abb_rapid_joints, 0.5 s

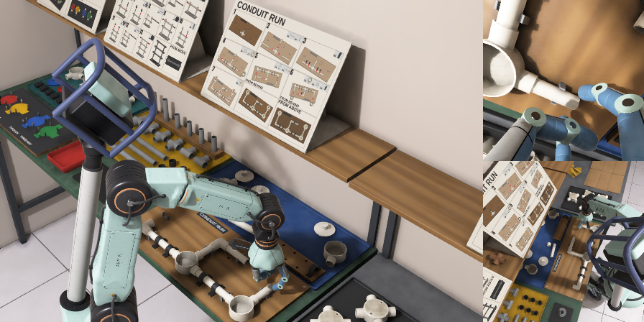R joints 9 -8 111 3 63 -30, 385 -53 52, 0 0 -100, 94 34 0, 40, tips 0 27 107, 24 14 147, -25 14 147. Torso joints 17. Base. Camera -88 -1115 1294, 29 76 -58, 93 -36 0
MoveAbsJ [9.1,-7.8,111.0,2.6,63.0,-29.9], vmax, fine, tool0;
g_MoveTo 39.8;
Set_thumb [0.0,26.6,107.5];
Set_index [24.4,14.2,147.0];
Set_middle [-25.1,14.3,146.8];
Set_torso [16.6];
Set_base [0.0,0.0,0.0];

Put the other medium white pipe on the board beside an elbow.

MoveAbsJ [-7.6,-7.8,109.9,-2.1,64.0,-15.6], vmax, fine, tool0;
g_MoveTo 39.5;
Set_thumb [0.0,26.5,107.2];
Set_index [24.2,14.2,147.0];
Set_middle [-25.1,14.6,146.7];
Set_base [0.0,-0.1,0.0];
